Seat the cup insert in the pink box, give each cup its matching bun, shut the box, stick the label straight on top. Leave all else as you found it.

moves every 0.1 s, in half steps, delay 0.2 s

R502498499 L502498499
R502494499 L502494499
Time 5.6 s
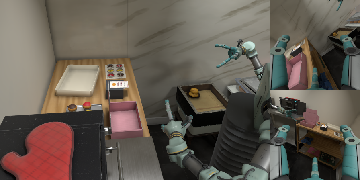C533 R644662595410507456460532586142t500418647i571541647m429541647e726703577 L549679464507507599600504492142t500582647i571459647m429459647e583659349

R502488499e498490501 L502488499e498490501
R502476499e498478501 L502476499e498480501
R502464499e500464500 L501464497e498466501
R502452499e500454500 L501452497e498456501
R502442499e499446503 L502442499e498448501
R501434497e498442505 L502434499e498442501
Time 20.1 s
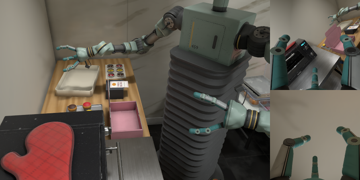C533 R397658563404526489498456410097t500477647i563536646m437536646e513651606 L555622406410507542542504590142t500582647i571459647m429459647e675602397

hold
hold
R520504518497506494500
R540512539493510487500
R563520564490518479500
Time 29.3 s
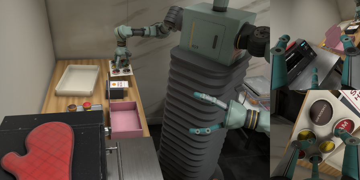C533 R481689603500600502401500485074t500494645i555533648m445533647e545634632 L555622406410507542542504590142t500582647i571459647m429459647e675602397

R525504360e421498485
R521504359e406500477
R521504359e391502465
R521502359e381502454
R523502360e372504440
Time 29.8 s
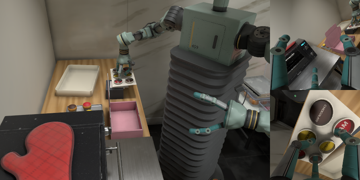C533 R486690573500600502401500485074t500494645i555533648m445533647e529634628 L555622406410507542542504590142t500582647i571459647m429459647e675602397

R523500362e372508424
R522498366e380518409
R522494368e394532395
R522492368498502500500e409544382
R522490366
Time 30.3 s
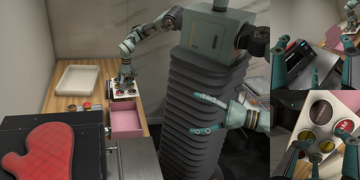C533 R491691544500600502401500485074t500494645i555533648m445533647e503636613 L555622406410507542542504590142t500582647i571459647m429459647e675602397

R524490364
R524490362
R523494360498500500500
R521498361e455524350
R514508367498502500500
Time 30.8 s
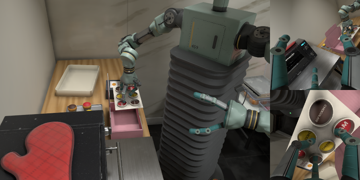C533 R495690516500600501401500486074t500494645i555533648m445533647e488645584 L555622406410507542542504590142t500582647i571459647m429459647e675602397

R506518384
R494528417e506526418
R488530450
R490520479
hold
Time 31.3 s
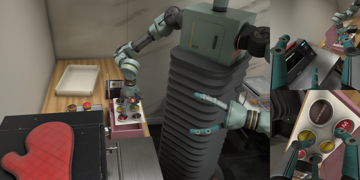C533 R496694494500600501401500487074t500494645i555533648m445533647e486650561 L555622405410507542542504590142t500582647i571459647m429459647e675602397

hold
hold
R500498502
hold
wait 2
R498498504
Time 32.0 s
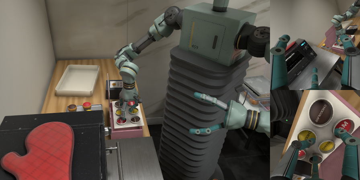C533 R495695492500600500401500486074t500494645i555533648m445533647e487651561 L555622406410507542542504590142t500582647i571459647m429459647e675602397

hold
hold
R500498502
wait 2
R492504501498500504500
R486514500497500506500
R484530500497500506500
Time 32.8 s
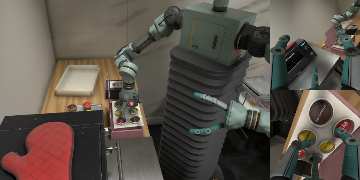C533 R495695493500600500401500486074t500494645i555533648m445533647e487651561 L555622406410507542542504590142t500582647i571459647m429459647e675602397

R488542501
R492554501500500504500
R498560502e544540503
R500560502e544538501
R502554502e540532501
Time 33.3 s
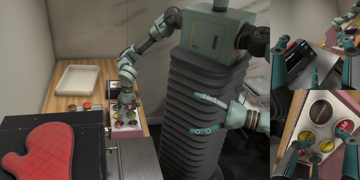C533 R492703492497600499401497487074t500494645i555533648m445533647e493657562 L555622406410507542542504590142t500582647i571459647m429459647e675602397

R500544502
R500534502
hold
R502508502
hold
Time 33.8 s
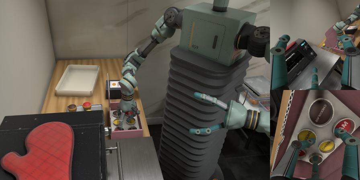C533 R492714492496600500401496487074t500494645i555533648m445533647e499662562 L555622406410507542542504590142t500582647i571459647m429459647e675602397

hold
hold
Rt500495499i504502500m496502500
hold
Ri505503499m495503499
Rt500496499i505503499m495502499
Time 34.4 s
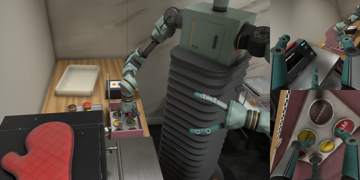C533 R492714492496600499401496487077t500492645i556534648m444534647e499662562 L555622406410507542542504590142t500582647i571459647m429459647e675602397

Rt500494500i503501499
Rt500492502m498500500
Rt500490503
Rt500493502
hold
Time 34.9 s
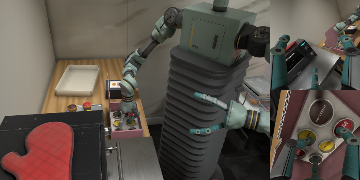C533 R492714492496600499401496487090t500483645i561536647m438536647e499662562 L555622406410507542542504590142t500582647i571459647m429459647e675602397

Rt500494501
Rt500494501
Rt500493501
Rt500495501
Rt500498501
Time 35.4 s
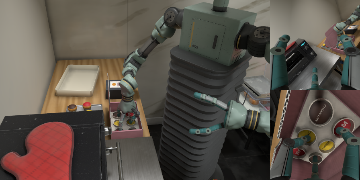C533 R492714492496600499401496487095t500476646i561536647m439536647e499662562 L555622406410507542542504590142t500582647i571459647m429459647e675602397

R500484502t500487500i493495500m507495500
R500458502i490493500m510494500
R500420502i490494500m510494500
R500388502i490494500m510494500
R497368506498500500500i489494500m510494500
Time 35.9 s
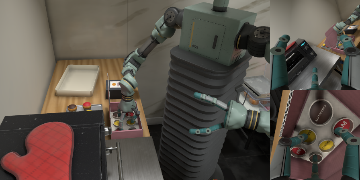C533 R492711492496600499401496487092t500463647i554531647m445532647e496660562 L555622406410507542542504590142t500582647i571459647m429459647e675602397

R493358511496502500500i490494500m510494500
R490356519492504499500i490494500m510494500
R485356524490506497500i490494500m510494500
R480358532491506495500t500502500i497499500m502499500
R476360535491506495500t500507499i493496499m507496499
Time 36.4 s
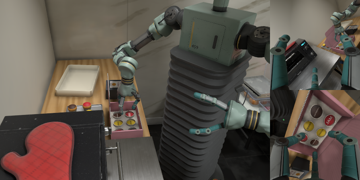C533 R491684493496600496401495488072t500461647i540523647m459523647e478640563 L555622406410507542542504590142t500582647i571459647m429459647e675602397

R473360537489506495500t500501500i499500500m501500500e455394541
R471362539487506494500t500504499i492495499m508495499e468402547
R467362540487504494500t500496500i499499500m502499500e478408552
R465364542487504494500e483398558
R461366544487504494500t500496501e490396563
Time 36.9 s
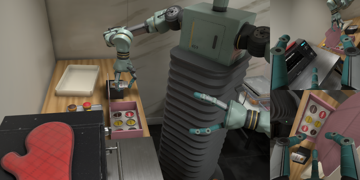C533 R485655500499599488400498493058t500465646i533519646m466519646e469618572 L555622406410507542542504590142t500582647i571459647m429459647e675602397

R456368545487506492500e499404562
R450376548487506492500e507422559
R442386549487506494500
R432414548488504497500
R426452544492504499500
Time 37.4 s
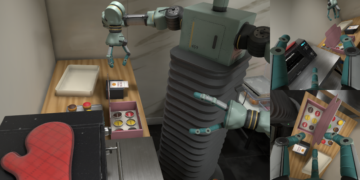C533 R476628509502598478400502496061t500461647i533519646m467519646e469599586 L555622406410507542542504590142t500582647i571459647m429459647e675602397

R421502537496502502500
R420550533500502504500
R420588527501502508500e517546522
R427610523503500510500e518550520
R433620520505500513500e516554514
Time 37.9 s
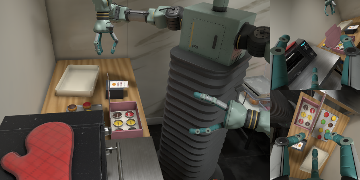C533 R460624516502597474400502498061t500461647i533519646m467519646e473599594 L555622406410507542542504590142t500582647i571459647m429459647e675602397

R441626519507500513500e517554512
R446628518506502515500e517562506
R450630516506502515500e518568500
R454632515504502515500e519572494
R456634513505500513500e520576488
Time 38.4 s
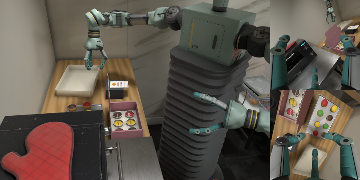C533 R446650520494597477400494499061t500461647i533519646m467519646e476611597 L555622406410507542542504590142t500582647i571459647m429459647e675602397

R460634511505500513500e522580484
R465636510505502511500e525584479
R471634511503502510500e529584477
R477634509503502508500
R485620506501502508500
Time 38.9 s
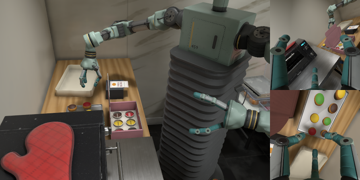C533 R437679522486597481401486499061t500461647i533519646m467519646e481627594 L555622406410507542542504590142t500582647i571459647m429459647e675602397

R491598505
R498566504
R500534502
hold
hold
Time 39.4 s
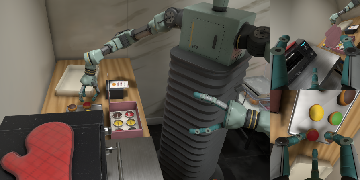C533 R434700524482597482402482500061t500461647i533519646m467519646e486637591 L555622406410507542542504590142t500582647i571459647m429459647e675602397

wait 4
R502496500
hold
hold
R502498500
R502504500
R502508500
R502512500
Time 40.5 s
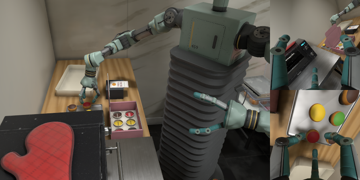C533 R434701523482597482402482500061t500461647i533519646m467519646e486638591 L555622406410507542542504590142t500582647i571459647m429459647e675602397

R502512500
R502512500
R502512500
R502512500
R502514502
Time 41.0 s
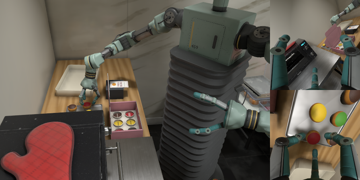C533 R434704523482597482402482500061t500461647i533519646m467519646e487639590 L555622406410507542542504590142t500582647i571459647m429459647e675602397

R502514502
R502512502
R502512502
R502512502
R502512500
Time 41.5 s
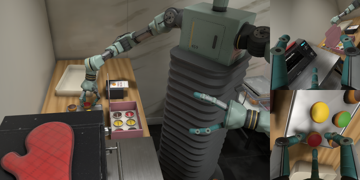C533 R434707523482597482402482500061t500461647i533519646m467519646e487641589 L555622406410507542542504590142t500582647i571459647m429459647e675602397

R502512500
hold
hold
hold
hold
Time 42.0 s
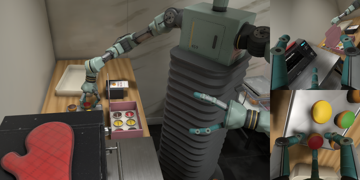C533 R434710523482597482402482500061t500461647i533519646m467519646e488642588 L555622406410507542542504590142t500582647i571459647m429459647e675602397

Rt500505500i496498501m504498501
hold
Rt500505500i496498500m504498500
Rt500505500i495497500m505497500
Rt500505500i495497500m505497500
Rt500505500
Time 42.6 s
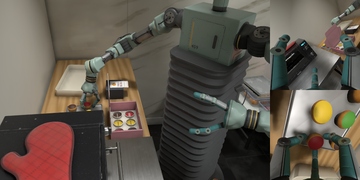C533 R434710523482597482402482500051t500467647i529517647m471517647e488642588 L555622406410507542542504590142t500582647i571459647m429459647e675602397

Rt500502499i498499499m502499499
Rt500504499i495497498m505497498
hold
hold
Rt500503499
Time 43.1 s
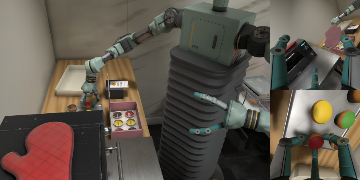C533 R434710523482597482402482500046t500469647i527516647m473516647e488642588 L555622406410507542542504590142t500582647i571459647m429459647e675602397

hold
hold
hold
R502484502
R502458502
R504428500500498500500
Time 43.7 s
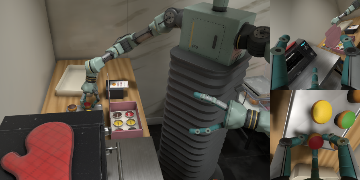C533 R434710523482597482402482500046t500469647i527515647m473516647e488642588 L555622406410507542542504590142t500582647i571459647m429459647e675602397

R510404499498494500500
R520388498496492500500
R529374497496488498500e478436534
R535364496494486497500e476428531
R539360495494484497500e477426527
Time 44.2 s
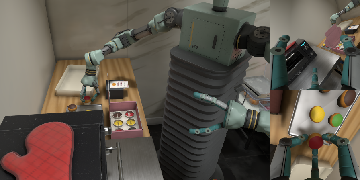C533 R436694523483596480402482497045t500469647i527515646m473516647e484632594 L555622406410507542542504590142t500582647i571459647m429459647e675602397

R543360493494484497500
R548362490494484497500
R552362488494484497500
R556366485495484495500
R563370481497484496500
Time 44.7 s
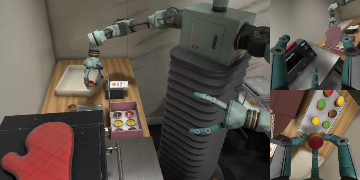C533 R444665521487596474402483487045t500470647i526515646m474516647e480615600 L555622406410507542542504590142t500582647i571459647m429459647e675602397

R571376476496484498500
R583388466496486498500
R594406455496490498500
R600438441e464506431
R601476431e462522411
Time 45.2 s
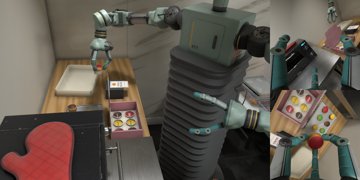C533 R458640515491595470404484477045t500470647i526515646m474515646e475605597 L555622406410507542542504590142t500582647i571459647m429459647e675602397

R594518423502504500500e464540399
R580556419502508500500e474558394
R564586421504512502500e486572396
R547606425504514502500e499584405
R535616430504516502500e512594413
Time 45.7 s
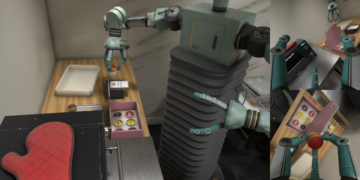C533 R477640500491595471404484478045t500470647i526515646m474515646e469613578 L555622406410507542542504590142t500582647i571459647m429459647e675602397

R526622433504518502500e524600420
R520624436504518502500e535604428
R515626439506518503500i498498499m503497499e544604433
R509626443506516503500
R506626446506516503500
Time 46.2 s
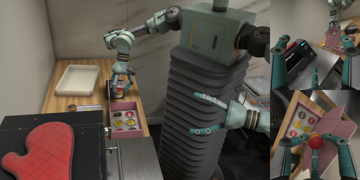C533 R483665485486596476402483489045t500470647i526515646m474515646e474633562 L555622406410507542542504590142t500582647i571459647m429459647e675602397

R503612454504514502500
R502592464502512502500
R501562478
hold
hold
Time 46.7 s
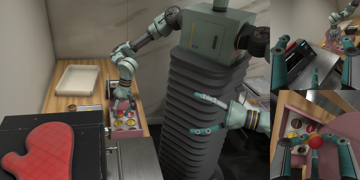C533 R484689475483597481402483499045t500470647i527515646m473515646e483648553 L555622406410507542542504590142t500582647i571459647m429459647e675602397

hold
hold
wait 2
R498498504
hold
hold
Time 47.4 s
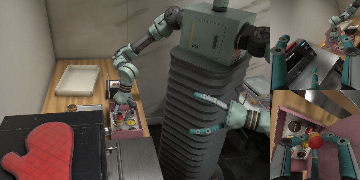C533 R484692474483597481402482499045t500470647i527515646m473515646e484649553 L555622406410507542542504590142t500582647i571459647m429459647e675602397

hold
R502516502
R502536502
R504556500
R502564502
R502562502500500502500t500503499m503499499
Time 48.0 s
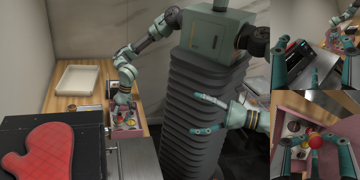C533 R484695474483597481402482500045t500470647i527515646m473515646e486651554 L555622406410507542542504590142t500582647i571459647m429459647e675602397

R502558502
R500546502
R500534502
R500518502
hold
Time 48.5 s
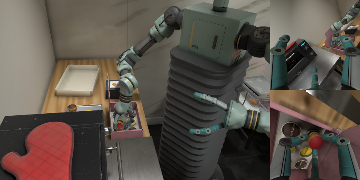C533 R484708474482597481402481500045t500470646i527515646m474515646e491656555 L555622406410507542542504590142t500582647i571459647m429459647e675602397

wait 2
Rt500502499i498499499
Rt500501500i499500500m501500500
Rt500499500i501500500m499500500
Rt500498500i502501500m498501500
Rt500497500i503501500m497501500
hold
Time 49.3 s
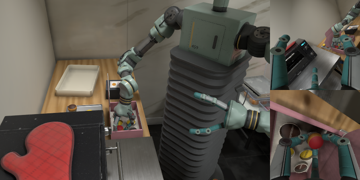C533 R484710474482597481402481500046t500469647i527515646m473516647e491656555 L555622406410507542542504590142t500582647i571459647m429459647e675602397

Rt500498500i501501500
Rm499501500
R500494504t500499500
R500478504
R500454502
R500424502
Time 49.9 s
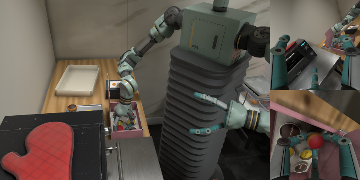C533 R484709474482597481402481500052t500466646i530517646m470517647e491656555 L555622406410507542542504590142t500582647i571459647m429459647e675602397

R502402502i500501500
R504382502498500498500
R510370501495498495500e452446482
R516362500491494493500e449438486
R520360500487492492500e449430490
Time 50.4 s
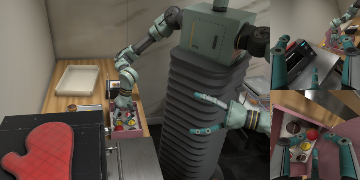C533 R484692474482596480402482500053t500466646i529517646m470517647e483648553 L555622406410507542542504590142t500582647i571459647m429459647e675602397

R522358501485490490500e448424494
R522358503483490488500e450420496
R520358504482488486500e453420503
R513360510482488486500e459422509
R500362514482486486500e463424520
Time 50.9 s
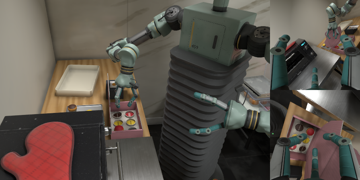C533 R488663473490595470401488495053t500466646i529517646m470517647e473633552 L555622406410507542542504590142t500582647i571459647m429459647e675602397

R485370520482484486500e472432529
R458392529486484486500e481444544
R433420538491484487500e490462551
R406456547499486490500e496472554
R389486553507488493500e500486548
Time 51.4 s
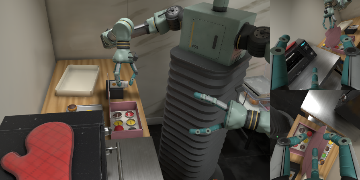C533 R486637476503591458401496486053t500466646i529517646m470517647e467619560 L555622406410507542543504590142t500582647i571459647m429459647e675602397

R381516556512492497500e503496539
R381534556516494500500e505504527
R382548556518496504500e506508517
R389558555519496506500e505514505
R393566554521498509500
